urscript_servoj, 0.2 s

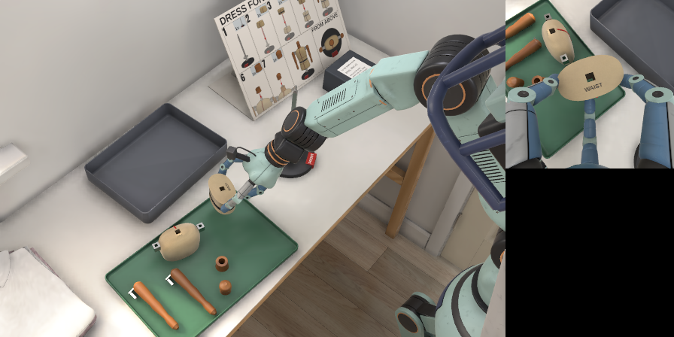R joints -14 23 110 69 19 20, 519 225 102, 38 45 -81, 40 -87 -29, 65, tips 0 -54 148, 48 28 147, -10 6 147. Torso joints 204. Base. Camera -63 792 1218, 42 -46 -78, -72 -69 1
servoj([-0.2458, 0.4070, 1.9159, 1.2088, 0.3385, 0.3482])
rq_move(139)
set_thumb([0.000, -0.054, 0.148])
set_index([0.048, 0.028, 0.147])
set_middle([-0.010, 0.006, 0.147])
set_torso([0.204])
set_base([0.000, 0.000, 0.0000])

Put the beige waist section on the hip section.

servoj([-0.2451, 0.4008, 1.9197, 1.2053, 0.3347, 0.3588])
rq_move(167)
set_thumb([0.000, -0.044, 0.147])
set_index([0.041, 0.018, 0.147])
set_middle([-0.010, 0.005, 0.147])
